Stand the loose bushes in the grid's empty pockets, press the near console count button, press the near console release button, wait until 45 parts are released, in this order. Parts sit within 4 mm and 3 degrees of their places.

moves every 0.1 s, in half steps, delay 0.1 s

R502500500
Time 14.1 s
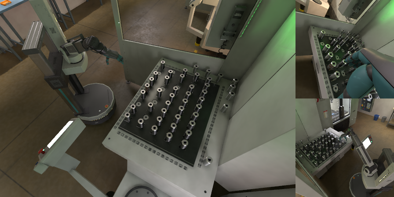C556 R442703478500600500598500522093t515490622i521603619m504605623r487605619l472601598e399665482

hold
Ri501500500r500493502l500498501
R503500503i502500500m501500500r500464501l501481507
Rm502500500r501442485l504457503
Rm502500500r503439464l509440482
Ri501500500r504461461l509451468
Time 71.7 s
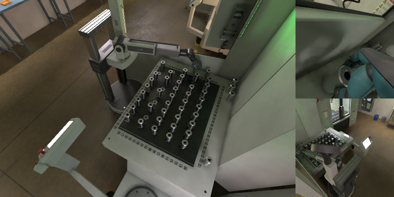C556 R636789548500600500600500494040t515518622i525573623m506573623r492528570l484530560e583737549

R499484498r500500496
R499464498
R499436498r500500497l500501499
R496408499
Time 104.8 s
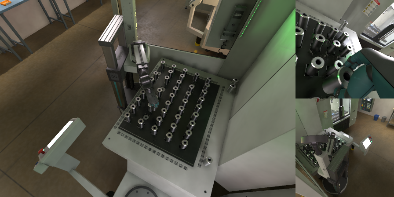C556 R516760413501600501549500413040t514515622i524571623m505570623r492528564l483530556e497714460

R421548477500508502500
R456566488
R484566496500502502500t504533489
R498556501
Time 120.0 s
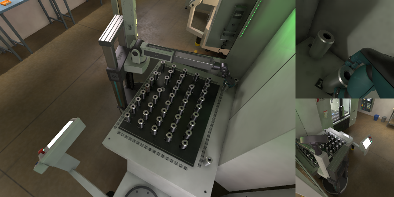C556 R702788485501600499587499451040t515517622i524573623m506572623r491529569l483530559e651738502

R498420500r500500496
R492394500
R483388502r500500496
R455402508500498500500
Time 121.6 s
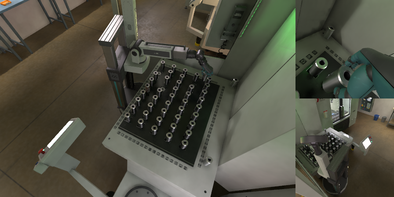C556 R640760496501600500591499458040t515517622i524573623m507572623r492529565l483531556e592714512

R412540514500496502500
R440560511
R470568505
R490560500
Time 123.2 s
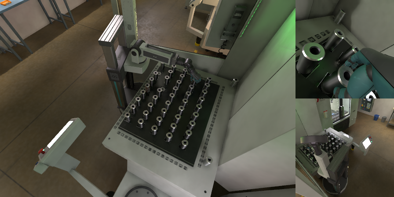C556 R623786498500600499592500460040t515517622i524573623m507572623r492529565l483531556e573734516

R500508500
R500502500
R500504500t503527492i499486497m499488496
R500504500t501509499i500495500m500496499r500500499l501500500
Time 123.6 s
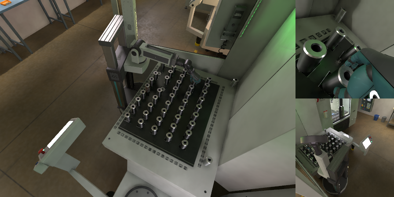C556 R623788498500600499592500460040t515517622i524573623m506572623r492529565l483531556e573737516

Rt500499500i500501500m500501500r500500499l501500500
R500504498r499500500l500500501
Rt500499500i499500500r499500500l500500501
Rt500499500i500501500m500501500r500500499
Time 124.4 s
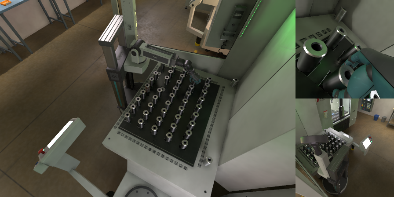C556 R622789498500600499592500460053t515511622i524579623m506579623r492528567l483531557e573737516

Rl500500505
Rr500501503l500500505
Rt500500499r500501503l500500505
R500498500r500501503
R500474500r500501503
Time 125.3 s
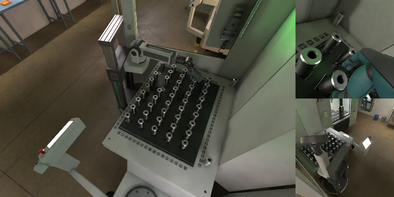C556 R623778498501600499592499460062t515509621i524586623m506586623r492531578l482531569e573729516

R591462499496498489500t500491500i500509498m500509499l500501501
R607484500495498486500t500489500i500510498m500511500
R609496501493498486500t500489500i500510498m500511500
R611500499493496486500t500490500i500508497m500510500
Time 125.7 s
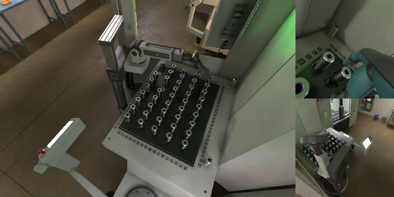C556 R641768498507600497592492462079t515500622i524595622m506595623r492532578l482532570e587723515

R611502499493496484500
R611502501495498485500
R609502501495498485500
R611502499493498484500
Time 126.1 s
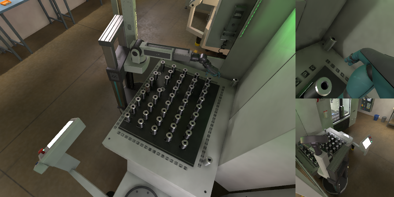C556 R664768499517598493592482464093t515490622i524603619m507604623r492532578l482532570e605725516

R611502501493498484500
R611502501495498485500
R609504499496496483500
R609504499494496482500
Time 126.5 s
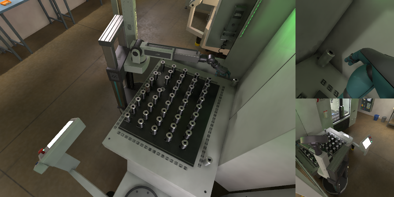C556 R688768499527596489590471466093t515490622i524603619m507605623r492532578l482532570e624729516

R607502500493498484500
R602504501495498486500
R592510501497498487500
R572518498496498489500
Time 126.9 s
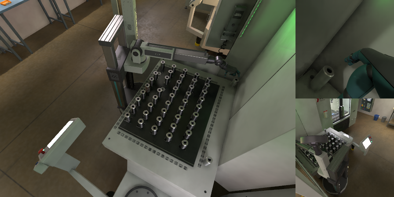C556 R711768499537592487587461469093t515490622i524603619m507605623r492532578l482532570e643733516

R549524499498498491500
R527518498
R509508498499500496500
hold
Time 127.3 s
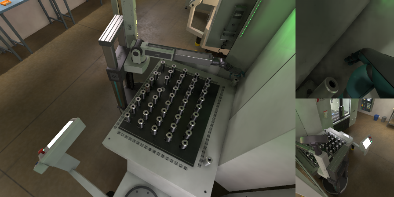C556 R723772500542590486585456471093t515490622i524603619m507605623r492532578l482532570e652738516

hold
R500520500
R502540500
R502554500
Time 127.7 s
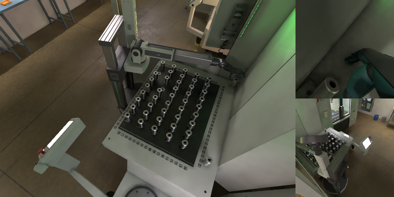C556 R723774500543589485584455471093t515490622i524603619m507605623r492532578l482532570e652740516

R502558500
R500556500
R500544500t500502500i500498500m500498500
R499532498t500505500i500496501m500495500
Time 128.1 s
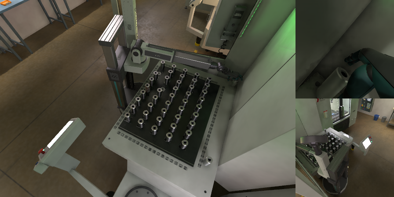C556 R723785500543589485584455471093t515490622i524603619m507605623r492532578l482532570e652750516

R500520498t500508502m500495501r500499499l501500500
R500510498t500501500i500502500m500499500r499500500
Rt500500499i500500501m500499500
Rt500497499i500503499l500500501
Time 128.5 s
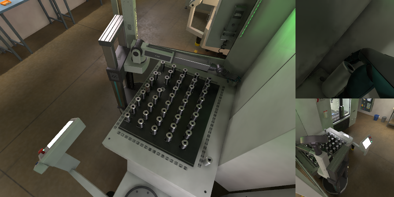C556 R723790500543589485584454471089t515496623i524601620m506600623r492531578l482532570e653755516

Rt500502500m500495500
Rt500506500m500492500
Rt500510500m500490500
Rt500511500m500489500
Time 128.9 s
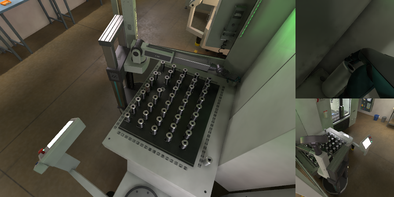C556 R723790500543589485584455471088t515497622i524604619m506596623r491532579l481532571e653755516

Rt500511500m500501500
R498500500t500501500i500498501m500498500r500500499l501500500
Rt500509500i499493502m500493500r501499496l501500498
Rt501520498i499487503m500485499l502499496
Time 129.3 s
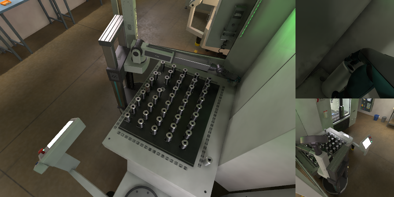C556 R723790500543589485584455471075t515508622i524603619m506594623r491532579l481532571e653755516

Rt502529495i499484503m500481498r500499496
Rt501522496i499487503r500499496l502500496
Rt502523493i499482503m500480497r500499496l502500496
Rt502523493r500499496l501499496
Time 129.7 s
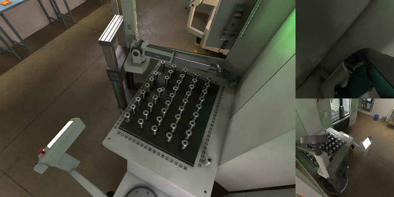C556 R723790500543589485584455471054t516521621i524595622m506586622r492531575l483531566e653754516

R496504501501500502500t502524492r500499496l501499496
R491506502503500507500t502526491i499485501m500485497r500499496l500499496
R485508503502500509500t502524492i499486501r500499496
R480508506503500513500t501520494i499487502r500499496l500500498
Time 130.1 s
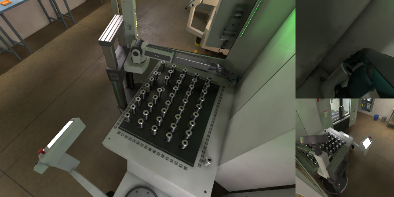C556 R722789500541590486585456471050t516522621i524592622m506583623r492529570l484530561e652753516

R473508508506500518500t501516495m500486498r500500496l501501498
R471506510509500523500t501514496i498488502m500487498r500500496
R469502511508500527500t501513496i498490501m500489498l500501499
R469498511510500527500t501511496i499498500m500490498r500500497
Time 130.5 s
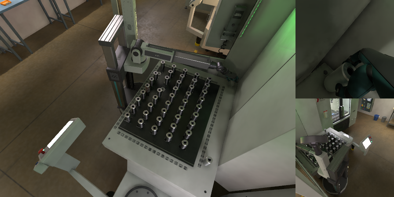C556 R717789502531595490589467469044t516524621i524586623m506581622r492529566l484531557e651748516

R469498511510500527500t501509497i500502499r500500497
R471500510510500527500t501508498i500501500
R473500508508500527500t499501500i500502500m501491500
R478500507509500523500t498496501i500503500m501493500
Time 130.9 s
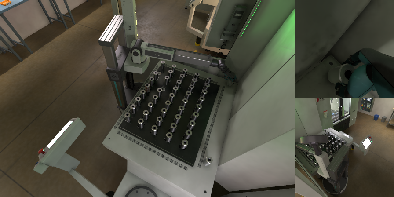C556 R710789504514599495594486468045t517525621i524588623m506584622r492529564l483531556e652741516

R484500507508500518500t498494501i500505499m501495500
R489500504505500514500i500503500m500496500
R498500500t501503499i500499500m500499500r500500499
Rt502505499m499503500r500500501
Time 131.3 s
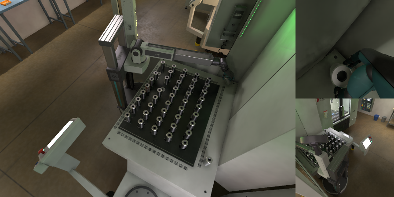C556 R706789506501600500595499468054t515518622i524592622m507582623r492529564l483531556e653738516

R505500497t501502500i500499500m500505500r500500502l500500502
R502500499t500491500i500504499m500507500r500500503l500500506
Rt499487501i500505499m500506500r499502509l500499507
Rt499488500m500503500l500501507
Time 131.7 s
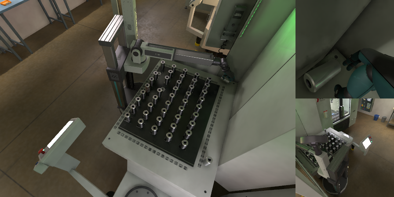C556 R707789505500600500595500468054t516520622i524591622m506586623r492529566l483531558e654738515

Rt499493500i500501500m500499500r499501504l500501504
Ri500498500r500501503l500501502
Ri500497501m500499500r500501503l500501502
Ri500497501l500501503
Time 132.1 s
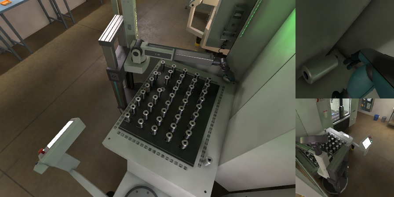C556 R706789506500600500595500468068t515508622i524594622m506588623r491530574l482531565e654738516

R500484498i500498501r500501503l500501505
R500458498i500497500
R498434500i500497500l500500502
R498420500l500500502
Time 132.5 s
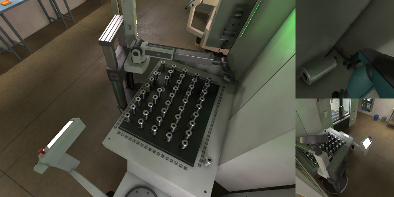C556 R707785505500600500595500468067t515507622i524591623m506588623r492532578l482532569e654734515

R498426500500494500500l500500501
R497444497500488500500
R497476497501488502500
R497508497501490502500
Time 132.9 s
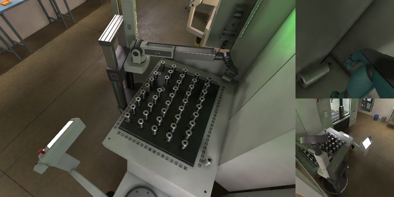C556 R706770505500600500596500472066t515507622i524588622m506588623r492532578l482532570e654721515

R499520498500494500500
hold
hold
hold
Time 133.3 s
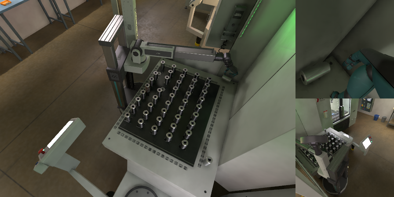C556 R706772505500600500597500476066t515507622i524588622m506588623r492532578l482532570e653723513

R500506500507504497500t500498500i500501500m500502500
R502512500512510493500t500495500i500505500m500505500
R502516500517516490500t500491500i500508499m500508500
R501518502521520489500t500489500i500509498m500510500
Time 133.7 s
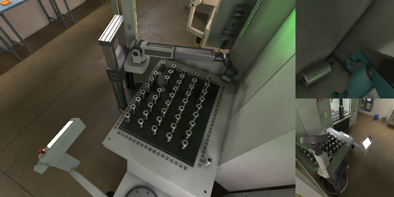C556 R706773506502600504596499473069t515505622i524590622m506590623r492532578l482532570e653724512

R501520502524520487500t500489500i500509497m500511500
R501522502524520487500t500491500i500508498m500509500
R502522500526522487500
R504522501524522487500
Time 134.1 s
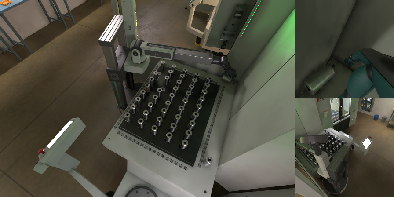C556 R707777507512597519591497459093t515493622i524601620m506603623r492532578l482532570e649730511

R503524503524522487500
R501522504524522487500
R501520502524520487500
R501520502519518488500
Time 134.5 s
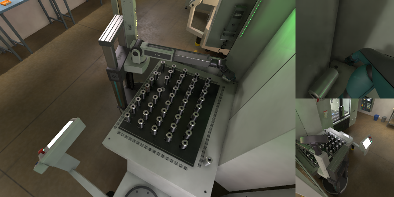C556 R708782508525591533583497444093t515490622i524604619m506605623r492532578l482532570e646738510

R501516502514514491500
R500510502512510494500
hold
R500502498502502499500
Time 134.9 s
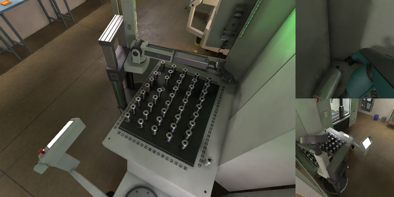C556 R708785509535584541576500435093t515490622i524604619m506605623r492532578l482532570e643743510

hold
hold
R504512507
R511526515500502500500
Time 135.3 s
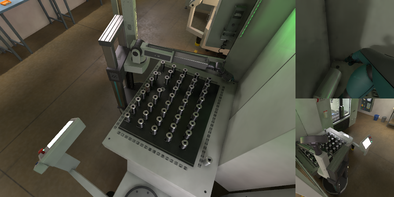C556 R708785509536584541575500434093t515490622i524604619m506605623r492532578l482532570e643743510

R514534518
R515532516
R513530513
R511526513
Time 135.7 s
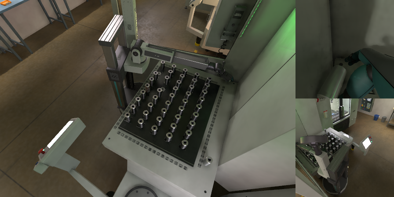C556 R711791512536584541575500434093t515490622i524604619m506605623r492532578l482532570e646749513

R508518510
R507512506
R504508501
R502506500
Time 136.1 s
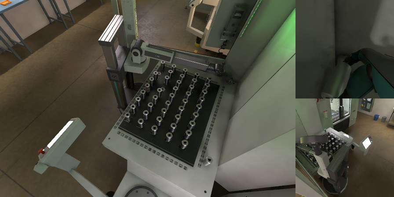C556 R713796515536584541575500434093t515490622i524604619m506605623r492532578l482532570e648753515

hold
hold
Rt500502500i500499500m500498500
Rt500505500i500496501m500495500
Rt500505500
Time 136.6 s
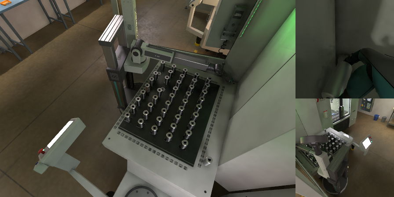C556 R713797515536584541575500434093t515490622i524603619m506604623r492532578l482532570e648753515

Rt500505500i500497501m500495500
Rt500499500m500495500
Rt500499500m500495500
Rm500495500
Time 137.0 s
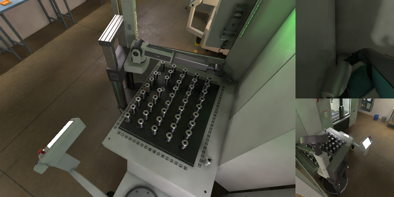C556 R713797515536584541575500434090t515494622i524600620m506598623r492532578l482532570e648753515

Rm500495500
Rm501500500
Rm500501500
hold
Rt500507501i500502499m500496500
Rt501521502i500495501m500489500r500499496l501500497
Rt501534500i499489502m500482499l501499496
Rt502537499i499487503m499481499r500499496l502499496
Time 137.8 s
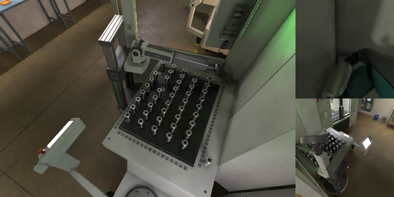C556 R713797515536584541575500434088t515494622i524599620m506595623r492532578l482532570e648753515

Rt502540496i499484503m499475497r500499496l502499496
Rr500499496l501500496
Rt502540496r500499496l501499496
Rr500499496l501499496
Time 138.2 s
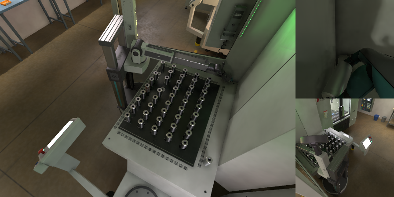C556 R713796515537584541575500434085t515496622i524597621m506594623r492530572l483531563e648753515

R500500498500500502500r500499496l501500496
R494500499497500503500
R486500499497498505500r500499496
R473498500495496505500t501539496r500499496l500500498
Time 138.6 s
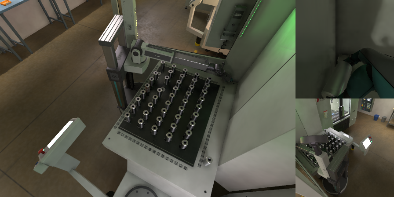C556 R712796515536585540575499434085t516497623i524598621m506595623r492529569l484531559e648753516

R465496502492494506500
R456496504489494510500
R451496509489494512500t499539496i499482503m500475497r500500497
R443496515489494512500
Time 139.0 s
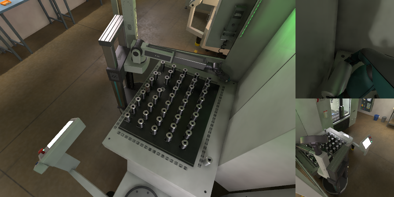C556 R704796516530589535578499437085t516497623i523598621m506595623r492528566l484530557e642751517

R439496523487496511500
R438498527487496511500
R440498529489496510500
R439498531494498507500
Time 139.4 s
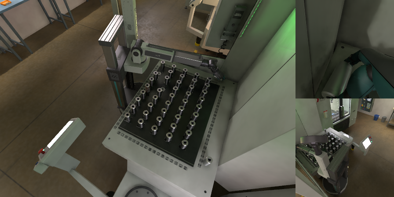C556 R691796520522594528580500439085t515497623i524598621m506595623r492528565l483531556e633748523

R439500531495500505500
R440500529
R439500531497502503500
R438500529499504504500
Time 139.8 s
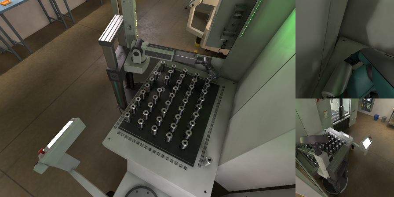C556 R678796526519595525579500439085t515497623i524598621m506595623r492528565l483531556e621747531

R438500527497508503500
R437500524498510501500
R437500524500510502500
R442500521500510502500
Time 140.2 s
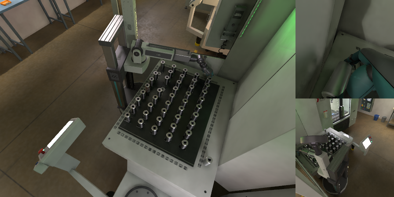C556 R665796532520596522575500434085t515497623i524598621m506595623r492528565l483531556e609746538

R451500517500510502500
R460500513500510502500
R467500511500508500500t499539496i499483503
R474500506502506500500
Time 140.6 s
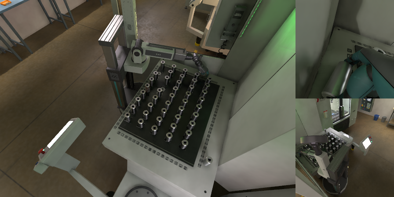C556 R655796535521596520570500429085t515497623i524598621m506595623r492528565l483531556e599746544

R483500504t499529499i499487503m500481499
R491500502500502502500t500510501i500496501m500493500r500500499
Rt501500500i500501500m500501500r501500500
Rt501500500r499500500
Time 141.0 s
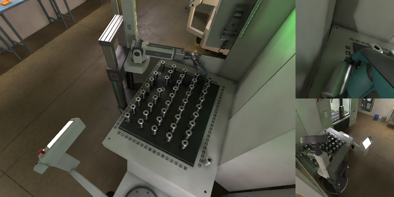C556 R651796536521596520568500427086t514495623i524598621m506596623r492528565l484531556e595746546

Rt501500500i500501500m500501500r499500500
Rt500500501
Ri500502499m500502500r500500499
Rt500500501i499503499m500504500
Ri499503499
Rm500502500
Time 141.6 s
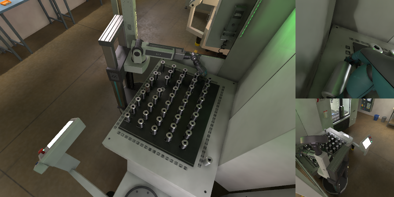C556 R651796536521596520569500427092t515494623i524602620m506599623r492528565l483530556e595746546

hold
hold
R500470498i500499500
R500438498500498500500
R500426500498488501500
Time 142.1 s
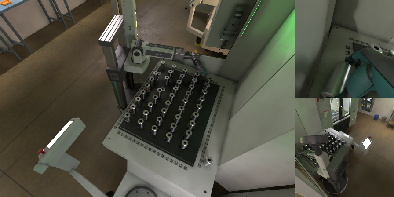C556 R651794536520596520568500427093t515494623i523603619m507601623r492528565l483530556e595744546

R502436500495478505500t500498498m500498500r499503513l499502514
R504454501492470508500t500502498i501497501m500495500
R503472503490466508500t500505499i501493502m500491500
R501484502490466508500t500509500i500491503m500490500
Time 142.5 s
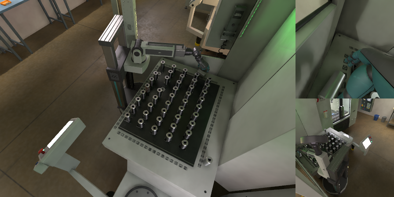C556 R651780537515597519578500437092t515494622i523602619m507599623r492530575l483531566e595732544

R500488502490466508500t500505500i500492502m500495500
R501492504488464506500t500505500i500493502m500496500
R501494504488464506500t500504500i500495501
R501496504488466506500t500504500
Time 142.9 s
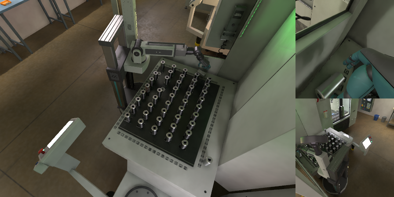C556 R651777538505599513592500460075t515501622i524592622m506591623r491531579l482532570e597729542

R501496504489466504500t500501500i500498500r500500499
R499498504487466503500t500507501i500495501m500495500r500500497l500500499
R500498502487466501500t500501500i500501500m499500500r500500499l500500501
R499500504487466501500i500501500m500501500
